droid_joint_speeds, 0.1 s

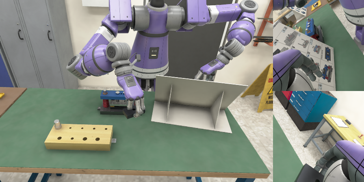R joints 47 42 -27 121 45 -89 24, 460 -170 195, 0 0 -100, 94 34 0, 36, tips 15 19 124, 23 70 126, 6 70 125, -10 43 56. L joints 43 100 -58 138 112 -41 -64, 220 240 144, 0 0 -100, -9 100 0, 59, tips 15 -10 125, 24 -83 126, 6 -84 125, -10 -40 66. Torso joints 519. Base. Camera 993 -259 632, -82 15 -55, 15 99 3

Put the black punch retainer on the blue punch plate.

[-0.02, 0.02, 0.02, 0.06, 0.01, -0.01, 0.02, 0.78, 0.000, 0.000, 0.000, 0.000, 0.000, 0.000, 0.000, 0.000, 0.000, 0.000, 0.000, 0.000, 0.00, 0.05, -0.02, 0.04, 0.00, 0.04, -0.02, 0.39, 0.000, 0.000, 0.000, 0.000, 0.000, 0.000, 0.000, 0.000, 0.000, 0.000, 0.000, 0.000, 0.000, -0.014, 0.000, 0.00]
